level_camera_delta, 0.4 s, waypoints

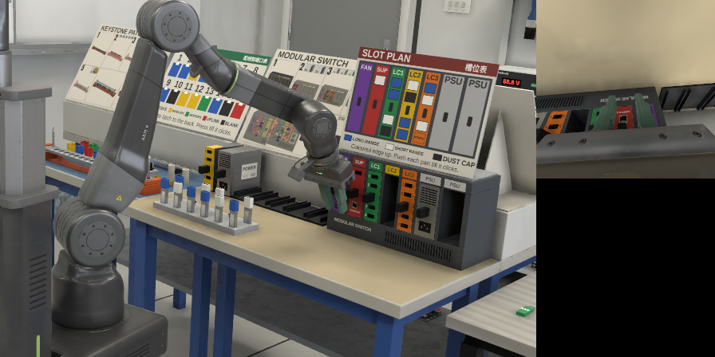R 186 489 1770, 30 89 33, -74 0 67, 28. Base. Camera 574, 2 24 97, 100 -7 0

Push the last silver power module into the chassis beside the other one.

R385496601500500500500 B500500500
